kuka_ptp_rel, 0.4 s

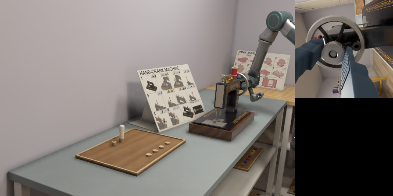R joints 51 50 114 64 97 129, 435 -145 173, 41 91 1, -38 18 -91, 37. Torso joints 167. Base. Camera 759 1748 521, 8 -97 -23, -99 -10 5

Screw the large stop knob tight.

PTP_REL {A1 0.36, A2 -1.40, A3 1.51, A4 -0.49, A5 -0.03, A6 30.92}
GRIP(33.4)
